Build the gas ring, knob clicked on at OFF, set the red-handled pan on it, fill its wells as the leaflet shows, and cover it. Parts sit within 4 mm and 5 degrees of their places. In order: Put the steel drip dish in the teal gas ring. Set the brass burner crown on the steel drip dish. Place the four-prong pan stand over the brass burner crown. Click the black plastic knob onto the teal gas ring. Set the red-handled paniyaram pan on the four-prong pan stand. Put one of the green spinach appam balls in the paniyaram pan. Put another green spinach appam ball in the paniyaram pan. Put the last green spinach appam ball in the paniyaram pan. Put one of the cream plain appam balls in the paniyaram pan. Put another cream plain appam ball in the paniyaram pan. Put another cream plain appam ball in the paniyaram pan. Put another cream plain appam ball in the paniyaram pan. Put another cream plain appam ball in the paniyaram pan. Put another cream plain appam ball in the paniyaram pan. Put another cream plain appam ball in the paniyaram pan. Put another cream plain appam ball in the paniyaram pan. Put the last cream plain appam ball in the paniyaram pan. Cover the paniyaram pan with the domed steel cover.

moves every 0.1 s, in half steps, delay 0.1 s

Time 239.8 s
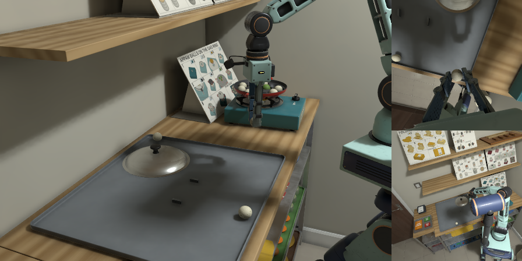C522 R543601532499600498487502599033e623494536

R528480602
R530482601502504499500
R530486601
R530488601502504499500e521506527
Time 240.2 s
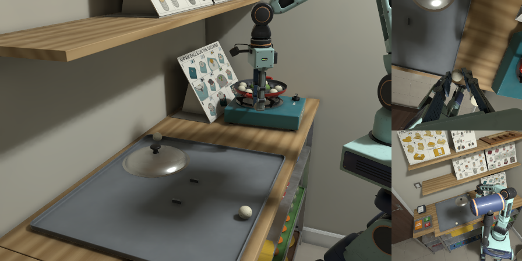C522 R549597554499600499489501599033e629494538

R533490602502504499500
R534492604
R533494602500502500500
R534494604500504500500
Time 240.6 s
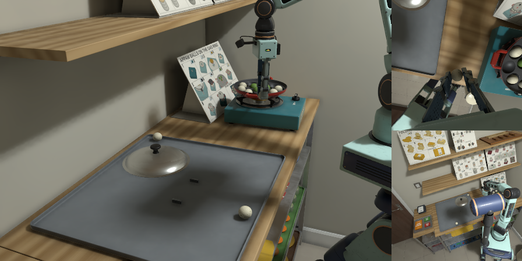C522 R556595577499600499492501600033e633496546

R534496601502504499500
R534498601
R533500602503502501500
R535500603503504501500
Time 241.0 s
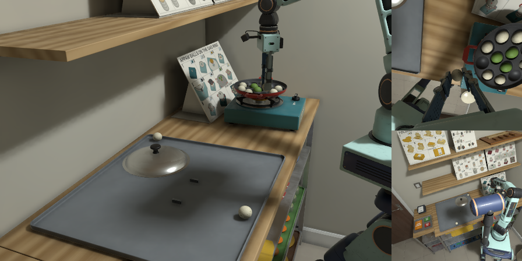C522 R563595600500600500494500600033e635500555

R534500601
R534502601500502500500e510534555
R535506603500502500500e509540556
R537508602e504542552
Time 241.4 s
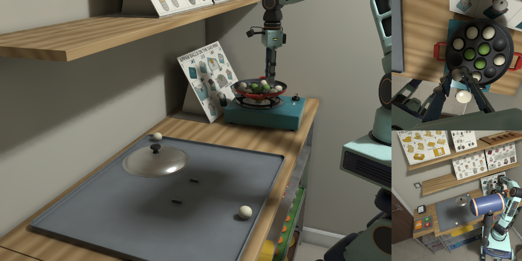C522 R571595623499600499496501600033e637508566

R533508595503502501500e501542547
R533510590
R528516575502502499500
R517520551
